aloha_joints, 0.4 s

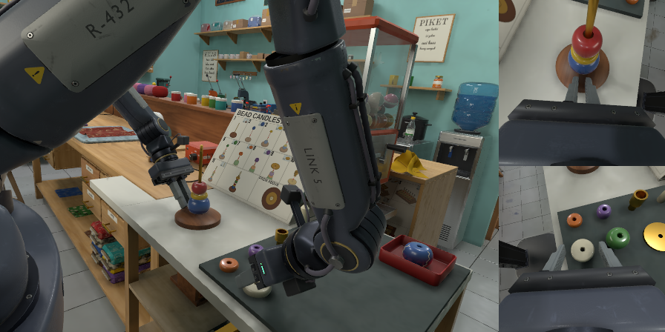R joints 15 42 -18 103 47 54 34, 441 -230 42, 12 70 -71, 99 -16 0, 65. L joints 21 48 12 99 23 32 -111, 506 130 34, 14 -63 -76, -98 -21 0, 13. Torso joints 559. Base. Camera 103 -543 355, 66 71 -26, 75 -66 9
[0.360, 0.835, 0.216, 1.725, 0.396, 0.561, -1.940, 0.12, 0.268, 0.727, -0.314, 1.804, 0.822, 0.949, 0.594, 0.59, 0.559, 0.000, 0.000, 0.000]

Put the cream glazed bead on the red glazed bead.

[0.358, 0.849, 0.211, 1.725, 0.393, 0.546, -1.941, 0.12, 0.279, 0.771, -0.294, 1.803, 0.850, 0.910, 0.562, 0.59, 0.559, 0.000, 0.000, 0.000]
